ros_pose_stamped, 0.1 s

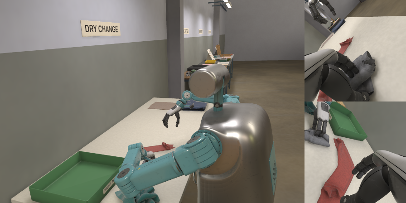R 497 -371 965, 5 5 -100, 70 71 7, 54, tips 15 12 125, 21 81 126, 4 81 126. L 481 -53 823, 3 -17 -99, -17 97 -17, 47, tips 15 -16 124, 21 -78 125, 4 -78 124. Base. Camera -170 957 1539, 50 -82 -26, -86 -51 -5
right_pose: {position: {x: 0.4968, y: -0.3711, z: 0.9651}, orientation: {x: 0.380, y: 0.924, z: 0.031, w: 0.014}}
right_gripper: {position: 0.0539}
right_thumb: {thumb_x: 0.0147, thumb_y: 0.0124, thumb_z: 0.1246}
right_index: {index_x: 0.0208, index_y: 0.0813, index_z: 0.1257}
right_middle: {middle_x: 0.0043, middle_y: 0.0813, middle_z: 0.1256}
left_pose: {position: {x: 0.4808, y: -0.0528, z: 0.8228}, orientation: {x: -0.084, y: 0.993, z: -0.085, w: 0.009}}
left_gripper: {position: 0.0467}
left_thumb: {thumb_x: 0.0151, thumb_y: -0.0163, thumb_z: 0.1242}
left_index: {index_x: 0.0213, index_y: -0.0781, index_z: 0.1249}
left_middle: {middle_x: 0.0042, middle_y: -0.0780, middle_z: 0.1244}
base: {forward: 0.0000, left: 0.0000, turn_left: 0.000}

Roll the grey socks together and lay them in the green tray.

right_pose: {position: {x: 0.4978, y: -0.3712, z: 0.9647}, orientation: {x: 0.380, y: 0.924, z: 0.031, w: 0.014}}
right_gripper: {position: 0.0540}
right_thumb: {thumb_x: 0.0148, thumb_y: 0.0122, thumb_z: 0.1246}
right_index: {index_x: 0.0208, index_y: 0.0815, index_z: 0.1256}
right_middle: {middle_x: 0.0043, middle_y: 0.0811, middle_z: 0.1255}
left_pose: {position: {x: 0.4806, y: -0.0525, z: 0.8138}, orientation: {x: -0.085, y: 0.994, z: -0.074, w: 0.006}}
left_gripper: {position: 0.0391}
left_thumb: {thumb_x: 0.0151, thumb_y: -0.0203, thumb_z: 0.1242}
left_index: {index_x: 0.0213, index_y: -0.0730, index_z: 0.1249}
left_middle: {middle_x: 0.0042, middle_y: -0.0749, middle_z: 0.1256}
base: {forward: 0.0001, left: -0.0001, turn_left: 0.000}
